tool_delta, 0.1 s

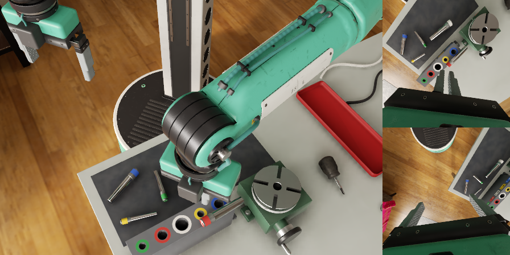R -237 492 483, 0 100 0, 93 0 -37, 110. L 18 586 269, 3 100 4, 91 -1 -42, 10. Camera 785, 0 82 57, 100 0 0

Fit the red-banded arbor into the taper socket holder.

R500500500 L499502510496511511506
